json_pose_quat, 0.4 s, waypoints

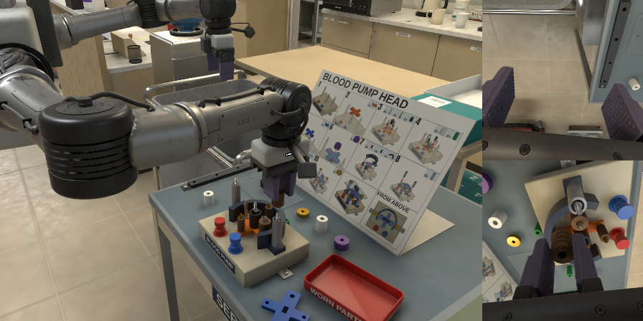R 459 -487 156, -1 0 -100, -99 -13 1, 23. L 519 -8 250, 0 0 -100, 0 -100 0, 94. Base. Camera 155 -1045 563, 33 81 -48, 92 -38 -1
{"right": {"position": [0.459, -0.487, 0.156], "rotation": [0.001, 0.753, -0.658, -0.003], "gripper": 0.023}, "left": {"position": [0.519, -0.008, 0.250], "rotation": [0.000, -1.000, 0.000, 0.001], "gripper": 0.094}, "base": [0.000, 0.000, 0.000]}

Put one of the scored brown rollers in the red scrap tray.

{"right": {"position": [0.504, -0.578, 0.097], "rotation": [-0.002, 0.742, -0.671, 0.002], "gripper": 0.000}, "left": {"position": [0.520, -0.008, 0.250]}}
